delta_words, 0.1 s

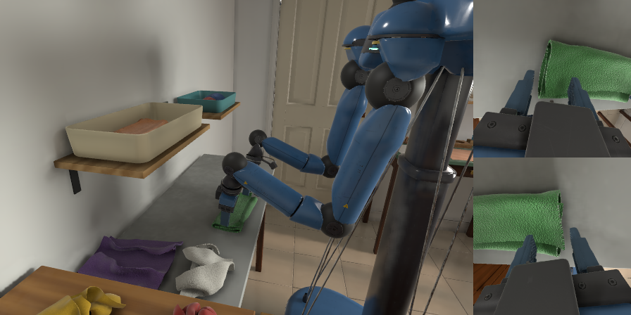R 57 533 1029, -17 97 -18, 19 21 96, 53. L -20 517 808, -9 96 27, 25 -24 94, 53. Base. Camera 577, 1 35 94, 100 -2 0

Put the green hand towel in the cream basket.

R left 2 up 9 away 3 tipnear 1 tipleft 1 open 4 L right 0 B500500500
